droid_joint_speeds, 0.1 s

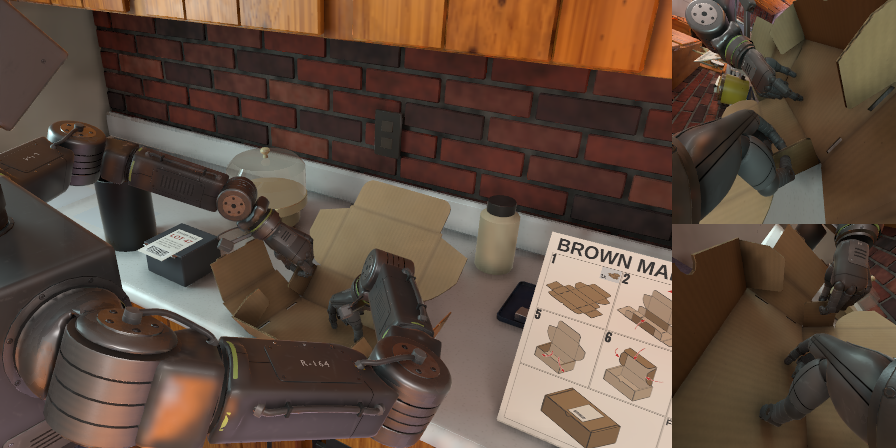R joints 63 27 -74 75 88 -56 -39, 559 -38 914, 1 0 -100, 22 97 0, 42, tips 13 2 104, 12 77 105, 5 36 63, -8 34 56, -18 33 50. L joints 88 40 -108 90 91 -27 -40, 595 111 963, 41 7 -91, -17 99 0, 0, tips 13 -30 91, 16 -41 92, 6 -38 52, -9 -36 47, -18 -35 43. Torso joints 781. Base. Camera -91 -614 1589, 65 60 -46, 68 -74 0

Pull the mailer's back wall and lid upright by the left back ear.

[0.00, 0.00, 0.00, -0.01, 0.00, 0.00, 0.00, 0.53, 0.000, 0.000, 0.000, 0.000, 0.000, 0.000, 0.000, 0.000, 0.000, 0.000, 0.000, 0.000, 0.000, 0.000, 0.000, 0.01, 0.21, -0.14, 0.57, -1.29, 0.10, 1.50, 1.00, 0.000, 0.000, 0.000, 0.000, 0.000, 0.000, 0.000, 0.000, 0.000, 0.000, 0.000, 0.000, 0.000, 0.000, 0.000, 0.000, 0.000, 0.000, 0.00]
